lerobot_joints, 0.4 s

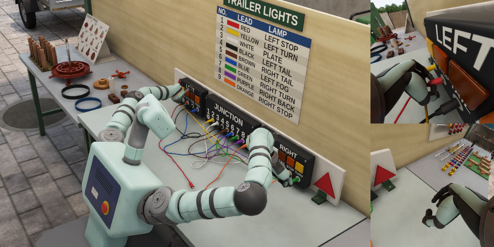R joints 151 90 -112 115 -125 109 -76, 549 -306 993, 33 31 -89, 17 -95 -26, 11, tips 14 23 90, 14 56 91, 5 36 62. L joints 108 73 -113 46 -112 53 -80, 732 610 851, 56 -4 -82, 1 -100 5, 2, tips 12 -27 90, 16 -46 92, 6 -38 52. Torso joints 98. Base. Camera -388 -1124 1918, 47 73 -50, 84 -54 0
{"right_j1.pos": 150.9, "right_j2.pos": 89.6, "right_j3.pos": -112.1, "right_j4.pos": 114.6, "right_j5.pos": -124.8, "right_j6.pos": 108.8, "right_j7.pos": -76.5, "right_grip.pos": 13, "right_thumb_x.pos": 14.0, "right_thumb_y.pos": 22.7, "right_thumb_z.pos": 90.0, "right_index_x.pos": 14.4, "right_index_y.pos": 55.8, "right_index_z.pos": 91.2, "right_middle_x.pos": 5.2, "right_middle_y.pos": 36.3, "right_middle_z.pos": 61.9, "left_j1.pos": 108.3, "left_j2.pos": 72.7, "left_j3.pos": -113.4, "left_j4.pos": 45.6, "left_j5.pos": -112.0, "left_j6.pos": 52.8, "left_j7.pos": -79.9, "left_grip.pos": 2, "left_thumb_x.pos": 11.7, "left_thumb_y.pos": -27.5, "left_thumb_z.pos": 89.6, "left_index_x.pos": 15.5, "left_index_y.pos": -46.3, "left_index_z.pos": 91.7, "left_middle_x.pos": 5.7, "left_middle_y.pos": -37.5, "left_middle_z.pos": 52.5, "t1.pos": 98.4, "forward.pos": 0.0, "left.pos": 0.0, "turn_left.pos": 0.0}

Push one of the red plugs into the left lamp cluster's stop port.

{"right_j1.pos": 150.3, "right_j2.pos": 89.1, "right_j3.pos": -112.2, "right_j4.pos": 114.0, "right_j5.pos": -124.5, "right_j6.pos": 108.2, "right_j7.pos": -76.4, "right_grip.pos": 14, "right_thumb_x.pos": 14.0, "right_thumb_y.pos": 22.1, "right_thumb_z.pos": 90.3, "right_index_x.pos": 14.2, "right_index_y.pos": 55.6, "right_index_z.pos": 91.1, "right_middle_x.pos": 5.0, "right_middle_y.pos": 36.6, "right_middle_z.pos": 62.0, "left_j1.pos": 106.1, "left_j2.pos": 68.3, "left_j3.pos": -111.7, "left_j4.pos": 37.9, "left_j5.pos": -108.4, "left_j6.pos": 52.7, "left_j7.pos": -84.8, "left_grip.pos": 0, "left_thumb_x.pos": 16.8, "left_thumb_y.pos": -45.5, "left_thumb_z.pos": 80.1, "left_index_x.pos": 19.5, "left_index_y.pos": -28.8, "left_index_z.pos": 79.9, "left_middle_x.pos": 5.7, "left_middle_y.pos": -37.1, "left_middle_z.pos": 52.8, "t1.pos": 98.4, "forward.pos": 0.0, "left.pos": 0.0, "turn_left.pos": 0.0}
